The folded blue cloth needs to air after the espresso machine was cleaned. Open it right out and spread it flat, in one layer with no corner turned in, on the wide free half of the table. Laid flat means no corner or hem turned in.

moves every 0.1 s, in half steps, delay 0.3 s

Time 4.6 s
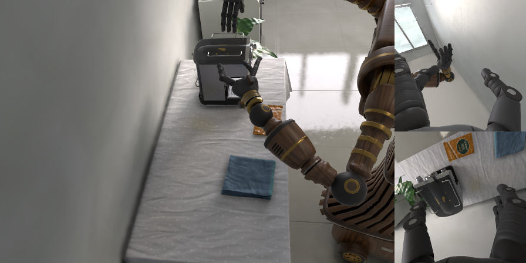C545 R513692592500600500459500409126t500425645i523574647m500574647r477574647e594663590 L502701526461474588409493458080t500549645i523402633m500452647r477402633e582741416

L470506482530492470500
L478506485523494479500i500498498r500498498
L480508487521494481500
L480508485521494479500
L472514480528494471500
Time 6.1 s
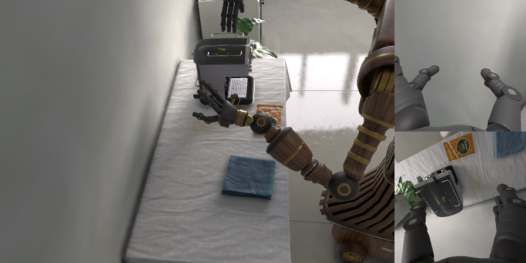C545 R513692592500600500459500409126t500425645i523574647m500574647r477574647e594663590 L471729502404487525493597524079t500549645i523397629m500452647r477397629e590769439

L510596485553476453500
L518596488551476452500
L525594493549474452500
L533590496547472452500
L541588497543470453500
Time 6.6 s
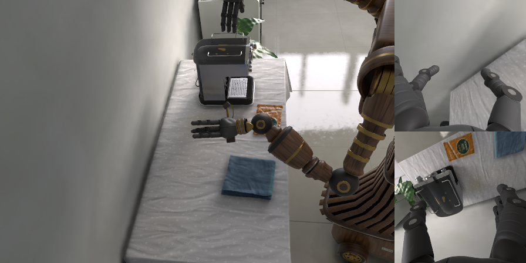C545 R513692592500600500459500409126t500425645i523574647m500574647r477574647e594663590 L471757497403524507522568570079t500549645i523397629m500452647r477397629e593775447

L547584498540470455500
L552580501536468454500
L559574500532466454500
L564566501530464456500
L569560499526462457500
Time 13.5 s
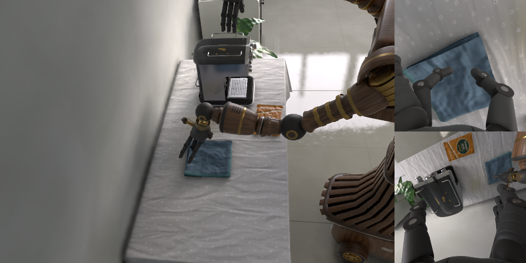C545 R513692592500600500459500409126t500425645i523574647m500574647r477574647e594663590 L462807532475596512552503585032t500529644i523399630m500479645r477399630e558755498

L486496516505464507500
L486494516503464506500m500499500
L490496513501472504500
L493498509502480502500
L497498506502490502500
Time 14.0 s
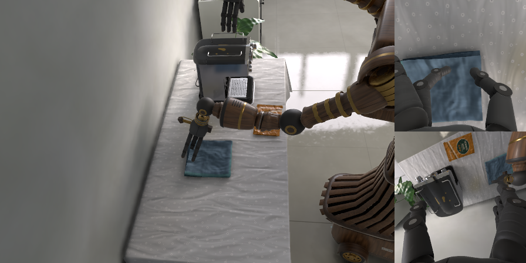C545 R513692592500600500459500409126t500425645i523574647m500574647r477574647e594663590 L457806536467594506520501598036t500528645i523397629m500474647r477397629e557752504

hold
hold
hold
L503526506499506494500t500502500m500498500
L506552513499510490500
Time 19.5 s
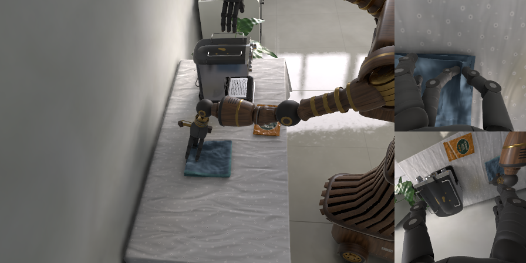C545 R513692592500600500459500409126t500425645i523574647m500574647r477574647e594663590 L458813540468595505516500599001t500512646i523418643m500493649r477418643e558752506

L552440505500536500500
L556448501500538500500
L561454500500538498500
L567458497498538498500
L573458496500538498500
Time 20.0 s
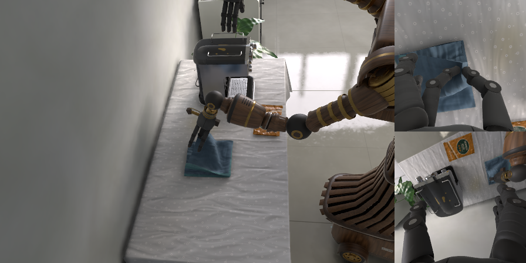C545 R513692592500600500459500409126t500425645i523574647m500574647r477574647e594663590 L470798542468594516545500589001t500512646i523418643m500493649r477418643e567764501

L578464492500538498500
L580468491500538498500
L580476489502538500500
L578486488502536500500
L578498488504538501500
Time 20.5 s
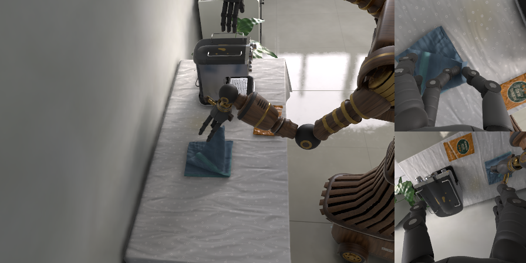C545 R513692592500600500459500409126t500425645i523574647m500574647r477574647e594663590 L490787541476594525573501568001t500512646i523418643m500493649r477418643e575772495

L578508490508538503500
L578518488508538501500
L578526488506538501500
L576532488502536500500
L574536490500536498500
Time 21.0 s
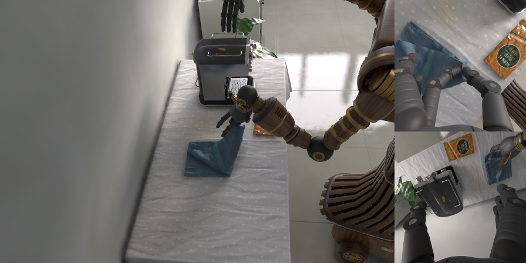C545 R513692592500600500459500409126t500425645i523574647m500574647r477574647e594663590 L512786538484592536592501539000t500511646i523418643m500493648r477418643e586780483

L570538489500538498500
L566540491500538498500
L562546490500538498500
L556552489500536500500
L547550492500532500500
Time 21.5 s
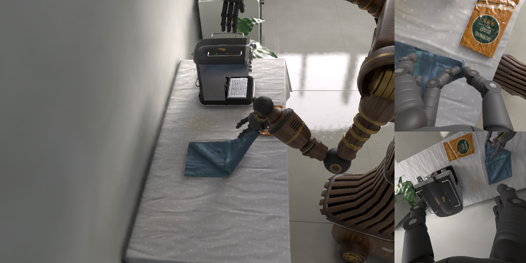C545 R513692592500600500459500409126t500425645i523574647m500574647r477574647e594663590 L532795535498591540600501504000t500511646i523418643m500493648r477418643e600785475

L541544495500528498500
L531536496500520498500
L519526494500514500500
L510514497
hold
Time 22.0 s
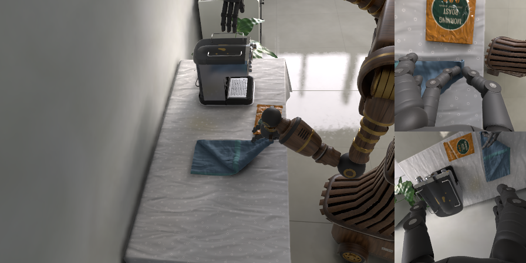C545 R513692592500600500459500409126t500425645i523574647m500574647r477574647e594663590 L546808533510591539597500474000t500511646i523418643m500494648r477418643e610788472

hold
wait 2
L500502498i500499500m500513494r500499500
L500504498t500497498i500494497m500505496r500494497
L500504500t500507499i500486491m500492498r500486491
Lt500514499i500484490m500483498r500484490
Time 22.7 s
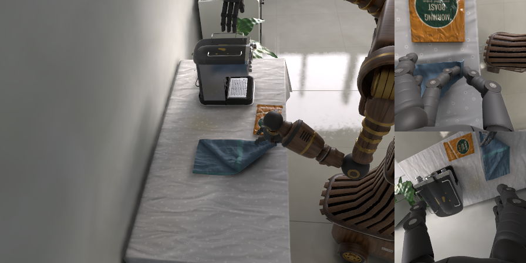C545 R513692592500600500459500409126t500425645i523574647m500574647r477574647e594663590 L547811533512591539595500470000t500511646i523418643m500494648r477418643e612788472

L496486499500494500500t500516499i500485489m500482499r500485489
L490468499500486500500t500511500m500487500
L480458497500476500500
L472456498500470500500i500498498r500498498
L457464502498466500500i500498498r500498498
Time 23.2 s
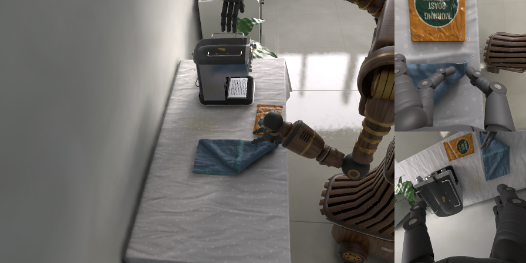C545 R513692592500600500459500409126t500425645i523574647m500574647r477574647e594663590 L547810533511591539596500473027t500523645i523400632m500478646r477400631e610788471

L442472508496462501500
L431478515494460501500
L425482516492460499500i500498498r500495495
L423486518490462499500
L423492516490462499500
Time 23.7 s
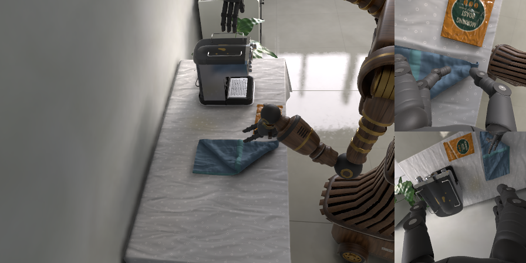C545 R513692592500600500459500409126t500425645i523574647m500574647r477574647e594663590 L535800533498592539600500504034t500527645i523403634m500475646r477403634e601786475

L425496514490462497500i500496497
L426498512488462496500
L428500513486460496500i500495496
L428504513487460494500i500496496
L426506512490462497500i500496497
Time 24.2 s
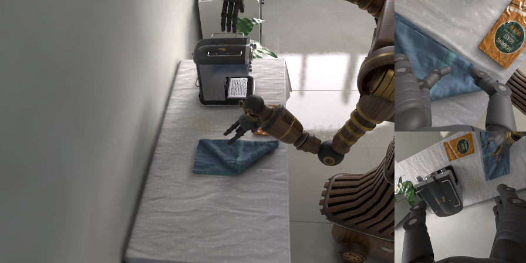C545 R513692592500600500459500409126t500425645i523574647m500574647r477574647e594663590 L514798537489595528592499540034t500527645i523404635m500475646r477402633e588780490

L426508510496462499500
L428512509498462500500
L428514507500462500500
L436514508500466502500
L447516507500472502500
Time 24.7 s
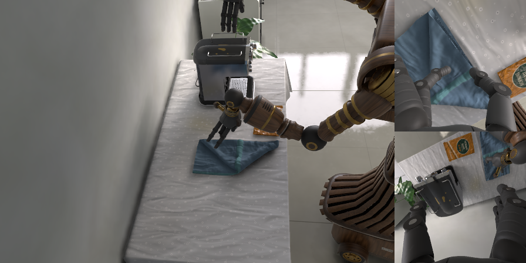C545 R513692592500600500459500409126t500425645i523574647m500574647r477574647e594663590 L493800540486598515571500570034t500527645i523399630m500475646r477402633e574771500

L461514505502478502500
L471508502500484502500
L486502500500492502500
hold
L500500500
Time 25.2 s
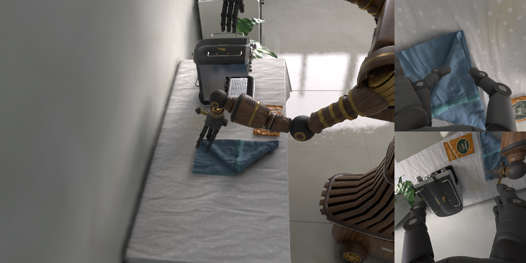C545 R513692592500600500459500409126t500425645i523574647m500574647r477574647e594663590 L478804542482598510550500587034t500527645i523398629m500475646r477402633e566762504

hold
hold
L486526498t500499500
L474550495t500496499i500502501m500505499r500496497
L478550495t500498500i500500499m500502500r500495496
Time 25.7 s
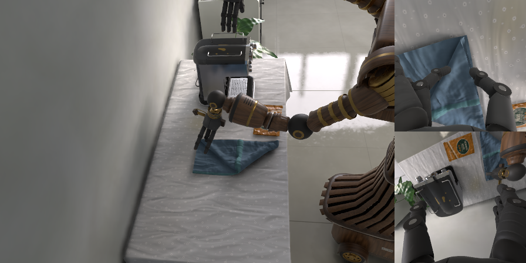C545 R513692592500600500459500409126t500425645i523574647m500574647r477574647e594663590 L477805542481598510548500588034t500527645i523398629m500475646r477402633e566762504

L490536499t500497499i500501501m500505499r500496497
L498518500t500500501i500498499m500500501r500498498
Lt500501500i500499500
Lt500501500
hold
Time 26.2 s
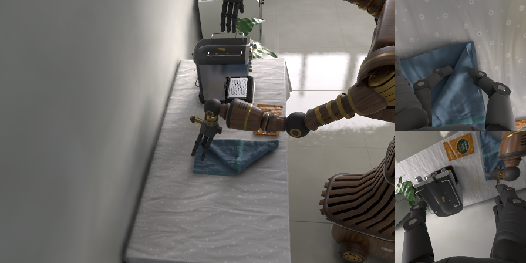C545 R513692592500600500459500409126t500425645i523574647m500574647r477574647e594663590 L473815541482598510548500588028t500524645i523398629m500478646r477398630e563760504

Lt500496500m500505500
L500500500m500506499
Lt500495500m500506499
Lt500495500m500506500
Lt500495500
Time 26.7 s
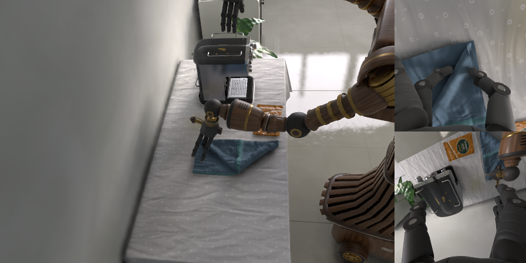C545 R513692592500600500459500409126t500425645i523574647m500574647r477574647e594663590 L473815541481598510548500588025t500523645i523397629m500480647r477398629e563760504

Lt500495500m500504500
Lt500495500m500505500
Lt500495500m500505500
Lt500495500m500505500
Lt500495500m500506500
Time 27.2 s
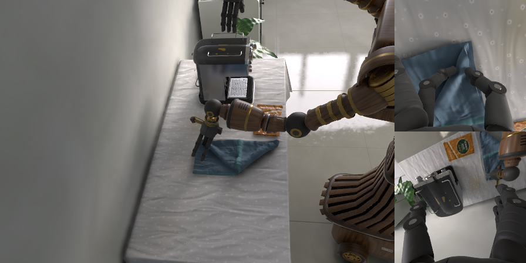C545 R513692592500600500459500409126t500425645i523574647m500574647r477574647e594663590 L473815541481598510548500588012t500517645i523397629m500487647r477398629e563760504

Lt500495500m500506500
Lt500495500m500506500
Lt500494500m500507500
Lt500493499m500507499
Lt500495498m500508497
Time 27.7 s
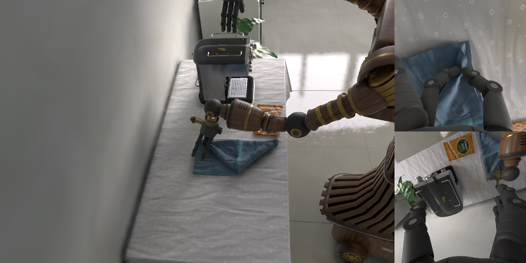C545 R513692592500600500459500409126t500425645i523574647m500574647r477574647e594663590 L473815541481598510548500588002t500512646i523397629m500493648r477398629e563760504

Lt500490496i500503502m500514493r500505504
Li500506505r500506505
Li500506505r500506505
Li500506505m500514494r500506505
Li500506505r500506505
Li500507505r500507505
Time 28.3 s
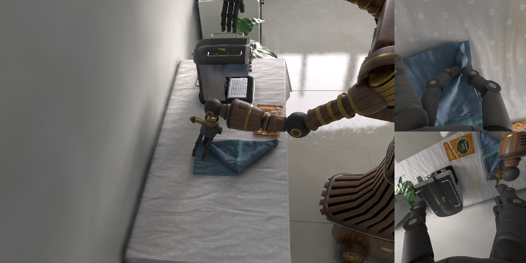C545 R513692592500600500459500409126t500425645i523574647m500574647r477574647e594663590 L473815541481598510548500588000t500511646i523402633m500493649r477403634e563760504

Li500504503r500505503
Lr500502501
Li500502501r500502501
Li500501500r500504502
hold
Li500503501r500504502
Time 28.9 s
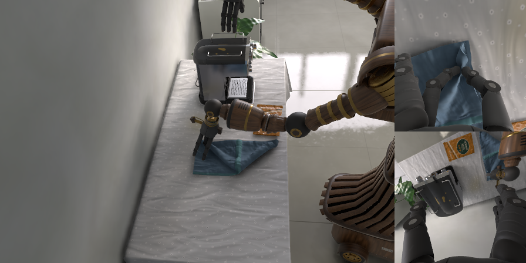C545 R513692592500600500459500409126t500425645i523574647m500574647r477574647e594663590 L473815541481598510548500588000t500511646i523410639m500493649r477411639e563760504

Li500505503r500504502
Li500506503
hold
hold
L517494506501508504500i500501501
L537488513505516507500
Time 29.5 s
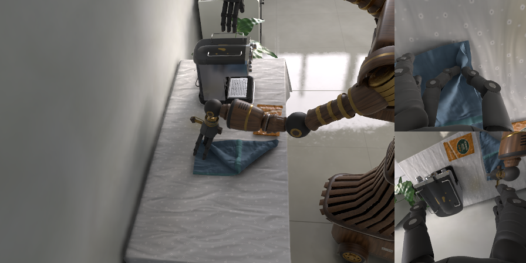C545 R513692592500600500459500409126t500425645i523574647m500574647r477574647e594663590 L473815541481598510548500588000t500511646i523416642m500493649r477417643e563760504

L556480518509524511500
L566470517510532515500
L569466509514536516500
L565462497516536516500
L556456477518536515500
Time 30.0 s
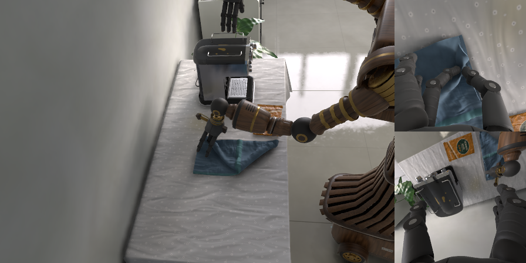C545 R513692592500600500459500409126t500425645i523574647m500574647r477574647e594663590 L482812544477596517560500580000t500511646i523417643m500493649r477417643e575771500

L547450464520534515500
L539444449520534513500
L535440438520532513500
L527438431523530511500
L524440427523530509500
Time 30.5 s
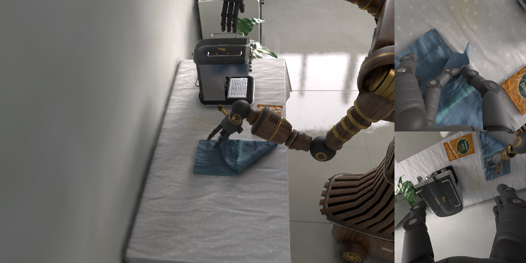C545 R513692592500600500459500409126t500425645i523574647m500574647r477574647e594663590 L497800540472587540582501557000t500511646i523418643m500493649r477418643e586780480

L518446424523528507500
L513454421524528505500
L508468422522526505500
L504482426520524505500
L501498430518524502500
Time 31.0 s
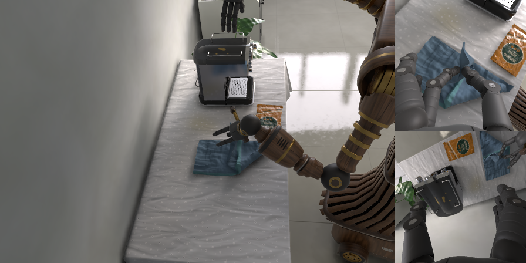C545 R513692592500600500459500409126t500425645i523574647m500574647r477574647e594663590 L504784522478574564595501532000t500511646i523418643m500493649r477418643e586767438

L497510429516524500500
L495522429516522500500
L494530427516520500500
L492540424514518502500
L488548426512518502500
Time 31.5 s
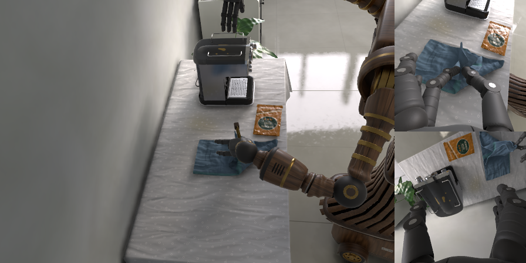C545 R513692592500600500459500409126t500425645i523574647m500574647r477574647e594663590 L505782502493562578600500509000t500511646i523418643m500493649r477418643e587751419

L485552433510516499500
L485550444506514499500
L490542456504510501500
L492532469502506500500
L496518483500504500500
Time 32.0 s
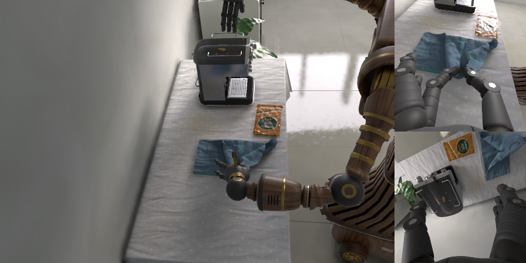C545 R513692592500600500459500409126t500425645i523574647m500574647r477574647e594663590 L502794482506552586600500493000t500511646i523418643m500493649r477418643e583754425

hold
hold
hold
hold
hold
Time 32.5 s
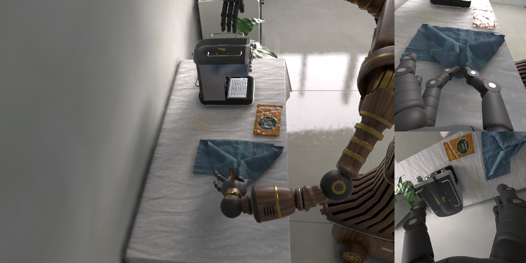C545 R513692592500600500459500409126t500425645i523574647m500574647r477574647e594663590 L501800477510550586599500488000t500511646i523418643m500493649r477418643e580755429

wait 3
L504504484496502501500
L508510467492506503500
L513514451489510505500
L518516440487512508500
L527518435487512508500
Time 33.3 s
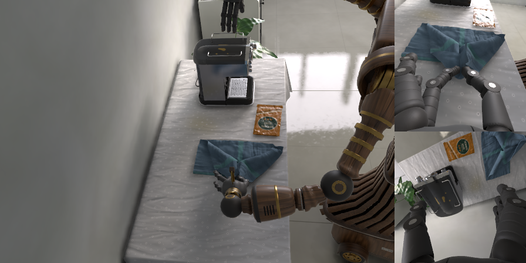C545 R513692592500600500459500409126t500425645i523574647m500574647r477574647e594663590 L501801475510552585599501487000t500511646i523418643m500493649r477418643e580754428

L535520436489514509500
L540518443493514507500
L547518452495514505500
L554516461497514504500
L559514466502516502500
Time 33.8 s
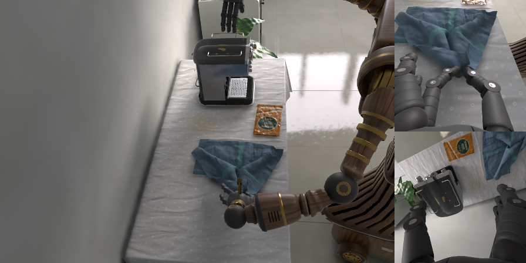C545 R513692592500600500459500409126t500425645i523574647m500574647r477574647e594663590 L508806458516562577597506476000t500511646i523418643m500493649r477418643e583750422

L563514466504516503500
L565514466504514503500
L561510468502512500500
L554508473504512499500
L541506481504510499500
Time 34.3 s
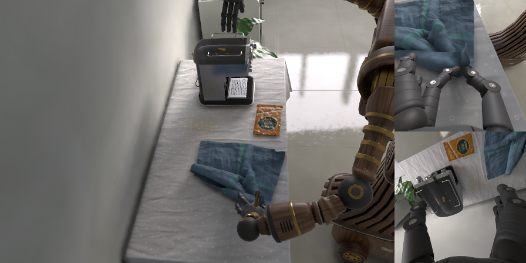C545 R513692592500600500459500409126t500425645i523574647m500574647r477574647e594663590 L524811448524562575592510463000t500511646i523418643m500493649r477418643e591745413

L528504488502506498500
L515500494
hold
hold
hold
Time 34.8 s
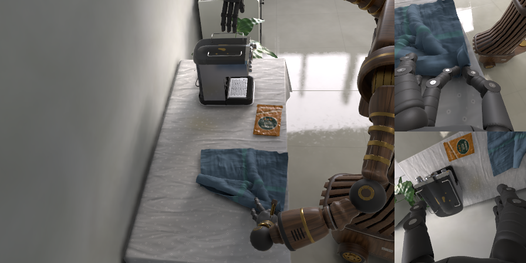C545 R513692592500600500459500409126t500425645i523574647m500574647r477574647e594663590 L535813442530560574589510456000t500511646i523418643m500493649r477418643e595741409

L500500498t500493497i500498499m500512495r500498499
L499502496t500500498i500490494m500501497r500491495
L497502494t500509499i500483489m500490498r500484490
L493498491t500511499i500484488m500486498r500484489
L482484487502500502500t500511499m500485499r500488491
L468470486i500496496m500492500
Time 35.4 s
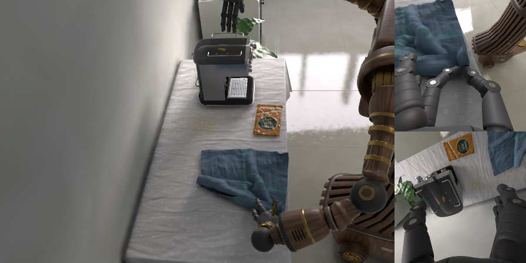C545 R513692592500600500459500409126t500425645i523574647m500574647r477574647e594663590 L535813441530560574589510456001t500512646i523412640m500493648r477412640e595742409

L462468485496500499500t500503500
L463476489490498497500
L460486499474490495500i500496497
L454494512461480491500
L440488528453466492500
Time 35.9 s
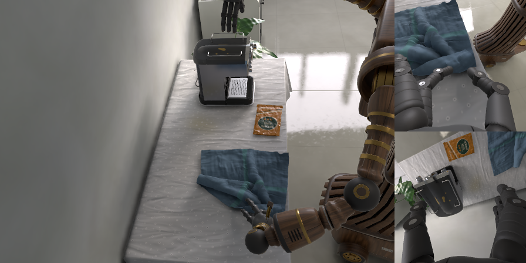C545 R513692592500600500459500409126t500425645i523574647m500574647r477574647e594663590 L528808438530561573589510456026t500523645i523403634m500479646r477398630e589742412

L428480541450452493500i500496496
L425470546454444498500
L427462549461438503500i500496497
L432460541469432508500i500497498
L437460530475428509500i500496497
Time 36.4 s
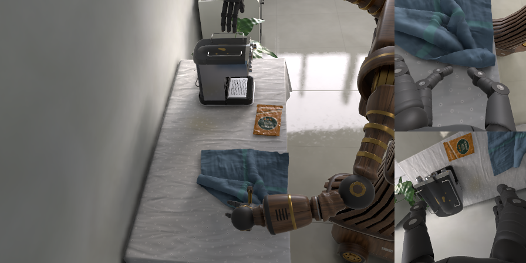C545 R513692592500600500459500409126t500425645i523574647m500574647r477574647e594663590 L512805444517584552598490485026t500523645i523400632m500479646r477398630e586738412

L443468506479428507500i500499499
L449480477481430508500
L448490463483430506500
L442492464489428509500
L437496475497428510500
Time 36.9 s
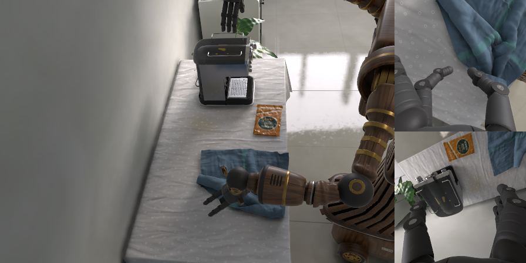C545 R513692592500600500459500409126t500425645i523574647m500574647r477574647e594663590 L494795450486595528588499548026t500523645i523398629m500479646r477398630e585736411

L433502489503428510500
L430508509507426509500
L430514529509426507500
L434522558512430502500
L440526585513434494500
